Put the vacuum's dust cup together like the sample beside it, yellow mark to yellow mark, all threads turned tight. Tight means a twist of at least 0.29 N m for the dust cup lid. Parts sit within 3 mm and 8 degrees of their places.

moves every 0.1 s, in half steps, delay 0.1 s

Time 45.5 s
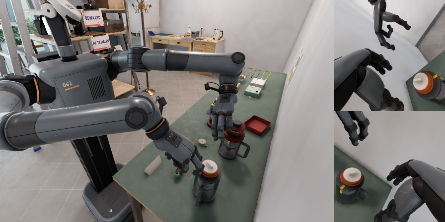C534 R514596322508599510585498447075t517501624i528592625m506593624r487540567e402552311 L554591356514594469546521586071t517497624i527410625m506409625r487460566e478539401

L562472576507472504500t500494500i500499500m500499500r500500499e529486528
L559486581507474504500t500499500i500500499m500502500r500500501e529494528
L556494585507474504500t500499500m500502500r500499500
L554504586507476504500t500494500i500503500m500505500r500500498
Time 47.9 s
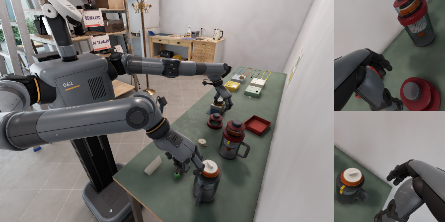C534 R514596323508599510585498447075t517501624i528592625m506593624r487540567e402552311 L591636461500600500434500575067t517495624i527411625m506411625r487459567e508562438

L499506504500494500500
hold
hold
hold
hold
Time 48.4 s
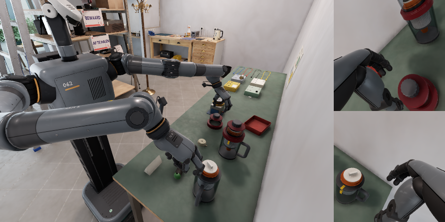C534 R514596323508599510585499447075t517501624i528592625m506593624r487540567e402552311 L591636461500600500432500573067t517495624i527411625m506411625r487459567e508562438

L500500498
hold
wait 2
L489516494t500497500i499506500m500505500
L480534490502500502500
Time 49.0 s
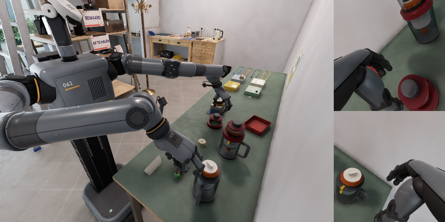C534 R514596323508599510585499447075t517501624i528592625m506593624r487540567e402552311 L591637461500600500432500573067t517495624i527411625m506411625r487459567e507562437

L482546490i499506500m500505500
L487548493500500502500t500497500i499505500m500505500
L493540496i500505500m500505500
L496528497t500497500i500505500m500505500
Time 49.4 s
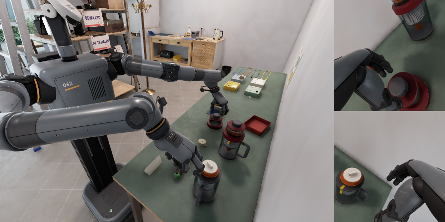C534 R514596322508599510585499447075t517501624i528592625m506593624r487540567e402552311 L587647459499600500432499573057t517491624i527419625m506418625r487459567e507567436

L498514500t500497500i500505500m500505500
L500506500t500497500i500505500m500505500e496512497
Lt500496500i500505500m500505500e500512500
Lt500496500i500505500m500505500
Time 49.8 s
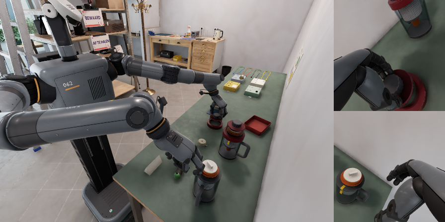C534 R514596323508599510585498447075t517501624i528592625m506593624r487540567e402552311 L587650459499600500432499573047t517488624i526425625m506424625r487459567e507570436

L500498500t500496500i500505500m500505500
Lt500495500i500505500m500505500
Lt500499500i500499500m500505500
Li500499500m500506500
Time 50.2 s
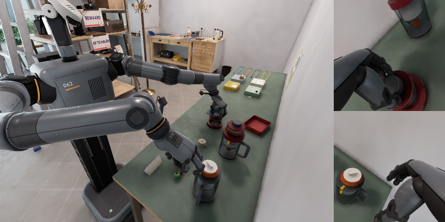C534 R514596323508599510585499447075t517501624i528592625m506593624r487540567e402553311 L587650459499600500432499573039t517485624i526429625m506430625r487459567e507569435

Lt500493499i500504499m500503499r500500499
Lt501480496i499510498m500507497r500500497
Lt501478496i499511498m500507497
Lt502477495i499511498m500510496r500500497
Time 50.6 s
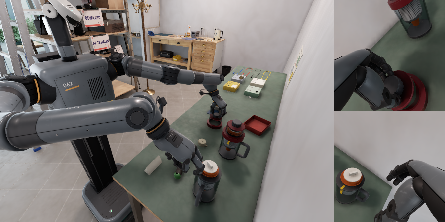C534 R514596323508599510585499447075t517501624i528592625m506593624r487540567e402553311 L587650459499600500432499573037t516483624i526430624m506431625r487459565e507569435

Lt502476495i499512497m500511496r500500497
Lr500500497e492526490
Lr500500497e487552485
L498502498t503477495r500500497e486558489
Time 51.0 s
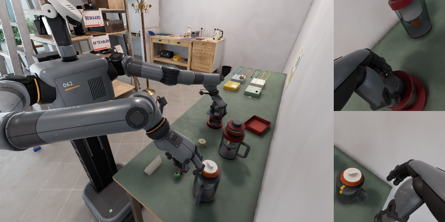C534 R514596323508599510585498447075t517501624i528592625m506593624r487540567e402552311 L587650459499600500432499573036t516483624i526430625m506431625r487459562e505575434

Lt503475494i499512497e483562495
L498500498t503474494m500512495r500499497e482566500
Lt503471493i499514497m500513495e480564506
Lt504470492i499515496m500514494r500499498e479566514
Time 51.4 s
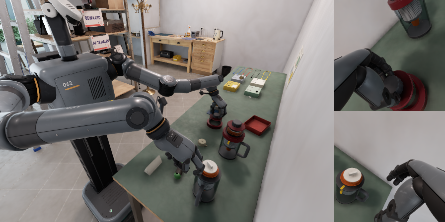C534 R514596323508599510585499447075t517501624i528592625m506593624r487540567e402552311 L587650459499600500432499573036t516483624i526430625m506431625r487459558e501589434

L500502498t504467491i499516496m500515494r500499499e480562520
L498502498i499516495r500499499e479558524
Le479556533
L498502500e478556540
